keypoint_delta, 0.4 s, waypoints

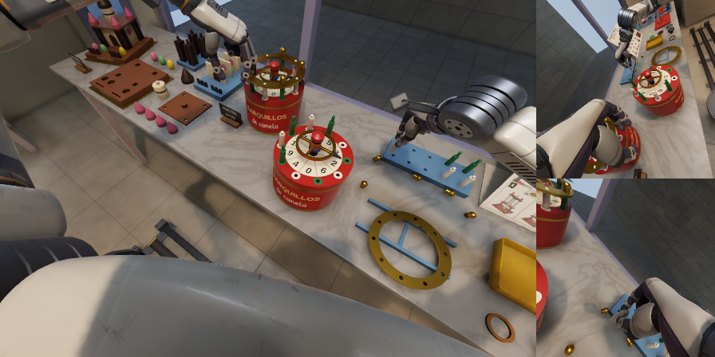R 335 394 376, 3 100 7, 29 -8 95, 2, tips 15 35 124, 16 59 126, 7 45 63, -10 42 56, -21 41 51. L -81 275 466, -1 100 0, -100 -1 0, 33, tips 15 -22 125, 24 -71 126, 6 -71 125, -10 -40 66, -21 -39 60. Camera 550, 0 84 55, 100 0 0

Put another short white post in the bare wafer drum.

R395455497501500503488501496t502513496i502488496m500500500r500500500l500500500 L500500500504500501495500501t500500500i500500500m500500500r500500500l500500500
